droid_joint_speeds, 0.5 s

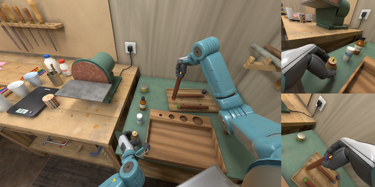R joints 39 39 0 103 29 -98 21, 532 -426 237, 0 0 -100, 95 -30 0, 17, tips 15 30 124, 21 62 125, 4 63 125. L joints 22 4 -76 95 -38 -75 135, 395 -99 29, 44 -60 -67, -80 -60 0, 33, tips 14 -20 124, 21 -68 125, 4 -69 125. Torso joints 340. Base. Head -22 44. Camera 133 -31 600, 67 -27 -69, -38 -93 0

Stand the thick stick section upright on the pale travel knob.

[-0.05, 0.02, -0.02, 0.38, 0.82, -0.05, -0.66, 0.98, 0.000, 0.000, 0.000, 0.000, 0.000, 0.000, 0.000, 0.000, 0.000, 0.00, 0.00, 0.00, 0.01, 0.00, 0.00, 0.00, 0.81, 0.000, 0.000, 0.000, 0.000, 0.000, 0.000, 0.000, 0.000, 0.000, -0.002, 0.000, 0.000, 0.000, 0.00, 0.00]
